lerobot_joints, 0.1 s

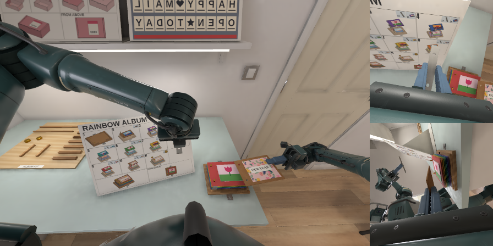R joints 69 50 -116 41 3 104 -42, 438 -330 101, -19 97 -15, 2 -15 -99, 2. L joints 115 20 -107 122 -102 81 112, 414 48 241, 48 9 -87, 16 -99 -1, 18. Torso joints 439. Base. Head 4 39. Camera 115 6 558, 78 5 -63, 7 -100 0
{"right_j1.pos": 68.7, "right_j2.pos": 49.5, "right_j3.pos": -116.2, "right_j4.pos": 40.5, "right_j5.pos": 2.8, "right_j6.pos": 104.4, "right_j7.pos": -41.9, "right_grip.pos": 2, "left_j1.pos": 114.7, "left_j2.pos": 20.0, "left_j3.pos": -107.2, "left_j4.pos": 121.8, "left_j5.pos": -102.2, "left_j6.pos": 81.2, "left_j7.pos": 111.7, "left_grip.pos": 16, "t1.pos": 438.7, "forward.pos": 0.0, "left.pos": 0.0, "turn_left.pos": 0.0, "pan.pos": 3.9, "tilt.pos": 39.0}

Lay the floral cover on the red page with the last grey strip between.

{"right_j1.pos": 68.9, "right_j2.pos": 49.7, "right_j3.pos": -116.2, "right_j4.pos": 40.7, "right_j5.pos": 2.8, "right_j6.pos": 104.5, "right_j7.pos": -41.8, "right_grip.pos": 0, "left_j1.pos": 110.3, "left_j2.pos": 11.6, "left_j3.pos": -110.2, "left_j4.pos": 118.2, "left_j5.pos": -106.7, "left_j6.pos": 79.4, "left_j7.pos": 117.2, "left_grip.pos": 8, "t1.pos": 437.4, "forward.pos": 0.0, "left.pos": 0.0, "turn_left.pos": 0.0, "pan.pos": 3.9, "tilt.pos": 38.9}
